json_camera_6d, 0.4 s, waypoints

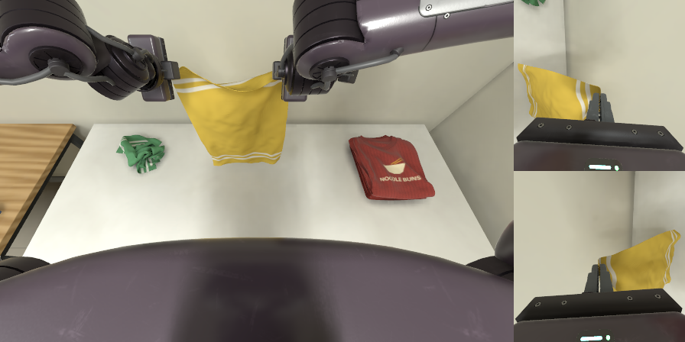R 77 -242 464, 0 -46 89, 0 89 46, 3. L -204 -243 464, 1 -46 89, 0 -89 -46, 2. Base. Head 0 61. Camera 1635, 0 -48 -88
{"right": {"position": [0.077, -0.242, 0.464], "rotation": [1.000, 0.001, -0.002, 0.000, 0.889, 0.457], "gripper": 0.003}, "left": {"position": [-0.204, -0.243, 0.464], "rotation": [-1.000, -0.004, 0.005, 0.001, -0.888, -0.459], "gripper": 0.002}, "base": [0.000, 0.000, 0.000], "head": [0.001, 1.065]}

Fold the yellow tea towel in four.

{"right": {"position": [0.077, -0.242, 0.464], "rotation": [1.000, 0.000, -0.002, 0.001, 0.889, 0.459], "gripper": 0.005}, "left": {"position": [-0.203, -0.243, 0.464], "rotation": [-1.000, -0.004, 0.004, 0.002, -0.888, -0.459], "gripper": 0.004}, "base": [0.000, 0.000, 0.000], "head": [0.001, 1.080]}
